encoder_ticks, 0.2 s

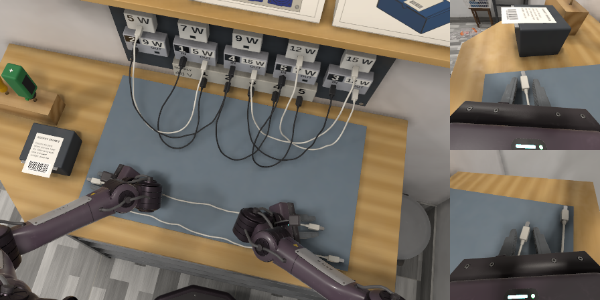R joints 31 31 -84 85 7 -105 -48, 428 -246 23, 27 -78 -57, -95 -32 0, 31. L joints 22 38 -63 85 -22 -101 -29, 428 336 23, 18 80 -57, 98 -22 0, 29. Torso joints 839. Base. Camera 149 -68 1202, 35 7 -93, 21 -98 0
2406,2398,1092,3012,2128,849,1500,31,2304,2480,1330,3016,1795,898,1713,29,839,0,0,2048

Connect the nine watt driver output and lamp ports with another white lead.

2404,2393,1092,3000,2128,857,1502,31,2308,2476,1322,3005,1796,906,1717,29,839,0,0,2048
